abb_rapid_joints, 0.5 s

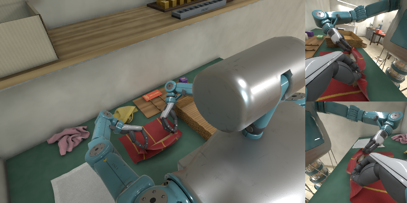R joints 68 14 -70 40 116 -99 -47, 430 -97 61, -77 0 -64, 4 100 -4, 0, tips 15 44 122, 20 55 124, 4 55 124. L joints 72 11 -78 35 123 -97 -50, 436 84 59, -76 0 -64, -4 100 4, 0, tips 16 -44 122, 22 -56 125, 4 -52 123. Torso joints 312. Base. Camera -37 298 794, 64 -38 -66, -55 -83 -6
T_ROB_R: MoveAbsJ [68.1,14.4,-69.6,40.3,115.8,-99.2,-47.2], vmax, fine, tool0;
T_ROB_R: g_MoveTo 0.0;
T_ROB_R: Set_thumb [14.9,43.6,122.0];
T_ROB_R: Set_index [20.0,54.5,123.9];
T_ROB_R: Set_middle [3.9,54.7,123.7];
T_ROB_L: MoveAbsJ [71.6,11.2,-78.4,34.7,123.0,-97.2,-50.1], vmax, fine, tool0;
T_ROB_L: g_MoveTo 0.0;
T_ROB_L: Set_thumb [16.1,-44.2,121.9];
T_ROB_L: Set_index [21.8,-55.7,124.7];
T_ROB_L: Set_middle [4.4,-52.4,123.4];
Set_torso [312.0];
Set_base [0.0,0.0,0.0];

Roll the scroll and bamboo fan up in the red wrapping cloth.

T_ROB_R: MoveAbsJ [71.8,3.3,-70.7,14.7,114.7,-106.9,-60.2], vmax, fine, tool0;
T_ROB_R: Set_thumb [17.7,62.1,113.4];
T_ROB_R: Set_index [19.8,41.2,118.1];
T_ROB_R: Set_middle [4.4,49.3,121.0];
T_ROB_L: MoveAbsJ [73.4,0.5,-77.7,11.3,120.8,-105.5,-60.6], vmax, fine, tool0;
T_ROB_L: Set_thumb [18.3,-63.0,112.9];
T_ROB_L: Set_index [20.0,-40.2,117.7];
T_ROB_L: Set_middle [4.8,-48.4,121.3];
Set_base [0.0,-0.1,0.0];
